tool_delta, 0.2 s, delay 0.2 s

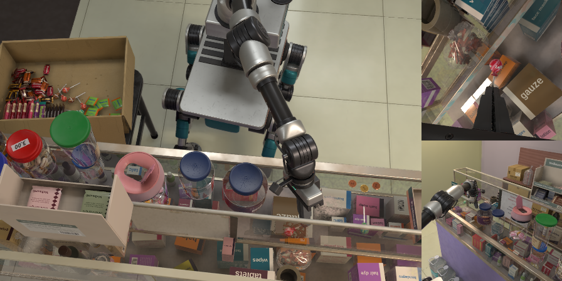R 225 1377 405, 14 91 -39, -41 42 81, 2. Camera 1411, -3 90 43, 100 3 0

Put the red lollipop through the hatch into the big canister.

R501500464499500500498
